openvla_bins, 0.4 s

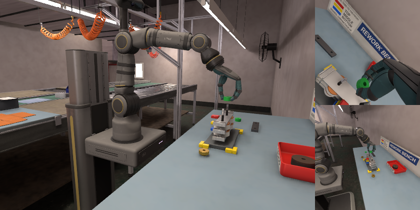R 255 -28 695, 0 98 20, 88 9 -46, 20, tips 13 17 105, 18 50 105, 4 50 106. Base. Camera 258, 0 -98 -19

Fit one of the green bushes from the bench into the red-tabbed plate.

116 141 111 128 128 128 17 128 128 128 128 128 128 128 128 128 128 128 128
